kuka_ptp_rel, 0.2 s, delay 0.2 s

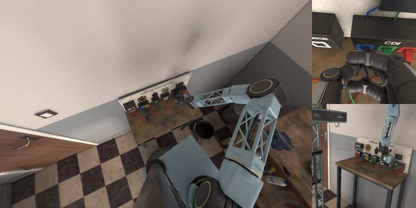R joints -19 82 32 103 -3 -23 30, 459 580 62, 9 61 -79, 99 -15 -1, 0, tips 0 -11 179, 30 -20 145, 0 12 180, -30 -21 143. Torso joints 854. Base. Head 56 66. Camera -28 252 1132, 23 34 -91, 83 -56 0

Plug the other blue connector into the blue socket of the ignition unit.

PTP_REL {A1 0.28, A2 -0.03, A3 0.06, A4 0.19, A5 -0.20, A6 -0.03, A7 -0.03}
SET_thumb({thumb_x 0.0, thumb_y 1.3, thumb_z 0.3})
SET_middle({middle_x 0.0, middle_y 5.6, middle_z 0.3})
